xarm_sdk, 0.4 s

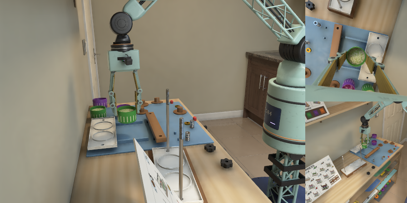R 903 118 127, 0 8 -100, 100 8 1, 78. Camera 957 1107 486, -16 -93 -32, -98 17 -3
arm.set_servo_cartesian([902.9, 117.9, 127.5, 179.6, -4.4, 94.4])
arm.set_gripper_position(378)

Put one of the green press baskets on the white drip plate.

arm.set_servo_cartesian([889.3, 216.3, 127.6, 179.7, -5.0, 94.4])
arm.set_gripper_position(336)
